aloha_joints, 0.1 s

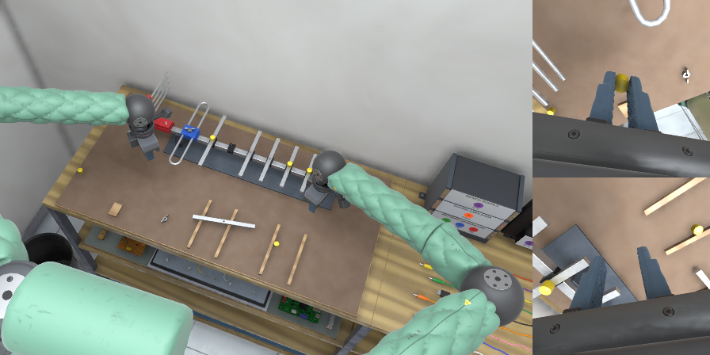R joints 88 31 -108 99 -96 71 -11, 765 -64 152, 1 0 -100, -99 16 -1, 36. L joints 94 73 -114 117 81 -71 14, 631 449 173, -1 0 -100, -51 -86 0, 15. Torso joints 847. Camera 48 -202 1455, 47 20 -86, 50 -86 7
[1.633, 1.276, -1.989, 2.034, 1.416, -1.243, 0.244, 0.13, 1.535, 0.548, -1.886, 1.732, -1.672, 1.241, -0.199, 0.33, 0.847]

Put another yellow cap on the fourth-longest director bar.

[1.624, 1.173, -1.965, 1.989, 1.440, -1.249, 0.254, 0.00, 1.521, 0.541, -1.911, 1.817, -1.721, 1.223, -0.220, 0.33, 0.845]
